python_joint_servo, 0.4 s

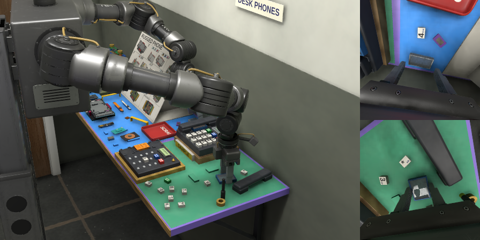R joints 76 18 -106 73 -66 -7 -32, 554 -181 16, 0 0 -100, -5 -100 0, 44. L joints 81 27 -112 87 -57 -22 159, 587 234 43, 28 5 -96, -18 98 -1, 74. Torso joints 812. Base. Camera 27 -1367 881, 26 85 -45, 96 -30 0
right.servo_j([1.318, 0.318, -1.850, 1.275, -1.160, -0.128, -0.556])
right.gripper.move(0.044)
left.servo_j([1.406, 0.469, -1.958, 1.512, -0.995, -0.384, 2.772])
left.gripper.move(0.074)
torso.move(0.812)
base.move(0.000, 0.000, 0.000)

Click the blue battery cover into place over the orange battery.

right.servo_j([1.328, 0.322, -1.845, 1.288, -1.172, -0.126, -0.548])
right.gripper.move(0.033)
